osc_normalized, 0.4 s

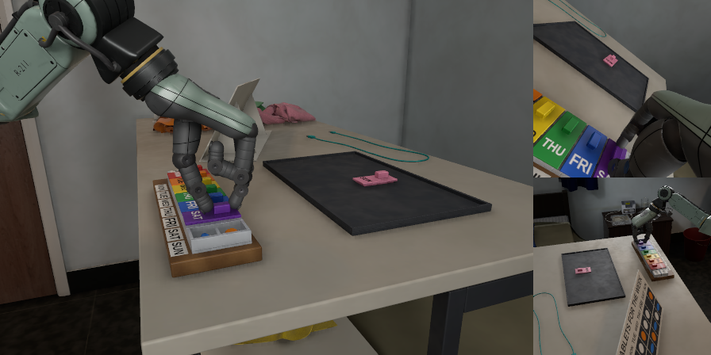R 488 -265 60, 0 0 -100, 100 6 0, 8, tips 19 37 149, 21 76 151, 9 54 76, -14 52 67. Base. Camera 448 -745 230, 20 94 -29, 98 -22 -3

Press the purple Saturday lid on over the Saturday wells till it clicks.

[0.116, 0.057, 0.127, 0.000, 0.000, 0.000, 0.77, 0.000, -0.031, 0.001, -0.006, 0.027, 0.001, 0.000, -0.003, 0.016, 0.000, -0.006, 0.016, 0.000, 0.000, 0.000]
